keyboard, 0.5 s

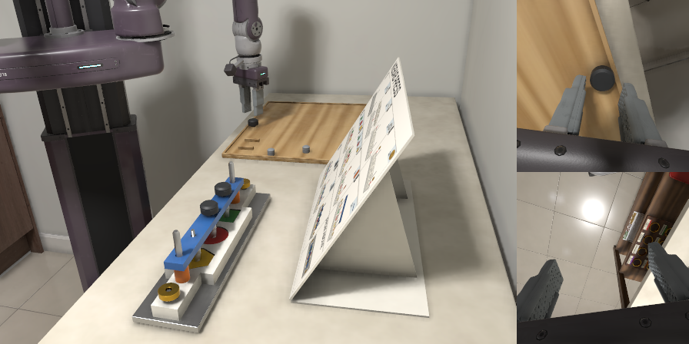R -490 154 746, 0 100 0, 98 0 22, 94. L -39 406 1291, 0 100 0, -70 0 71, 37. Base. Camera 465, -2 42 91, 100 6 0

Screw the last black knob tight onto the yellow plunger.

L> a1 f28 s1 q1
